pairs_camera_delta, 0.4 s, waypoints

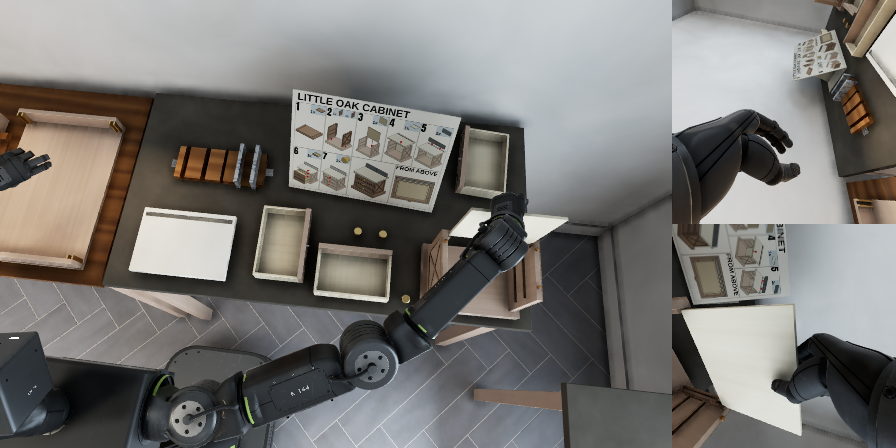R 367 -13 934, 61 22 76, -9 -94 34, 2, tips 14 33 104, 17 48 106, 4 46 105, -9 34 56, -18 33 50. L -658 -131 996, 7 -42 90, -91 35 24, 21, tips 13 -22 105, 20 -56 105, 6 -56 105, -8 -34 55, -18 -33 50. Base. Camera 2087, 1 -33 -94

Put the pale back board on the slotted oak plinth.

R: position x=-5 y=+36 z=+99 rotation rx=-0.1 ry=+1.8 rz=-0.7 grip=-2 thumb thumb_x=-1 thumb_y=+13 thumb_z=-6 index index_x=+0 index_y=-7 index_z=-2 middle middle_x=+0 middle_y=-7 middle_z=-4 ring ring_x=+0 ring_y=+0 ring_z=+0 little little_x=+0 little_y=+0 little_z=+0 | L: position x=+0 y=+0 z=+0 rotation rx=+0.0 ry=+0.1 rz=+0.0 grip=+1 thumb thumb_x=+0 thumb_y=+0 thumb_z=+0 index index_x=+0 index_y=+0 index_z=+0 ring ring_x=+0 ring_y=+0 ring_z=+0 little little_x=+0 little_y=+0 little_z=+0 | base forward=+0 left=+0 turn_left=+0.0
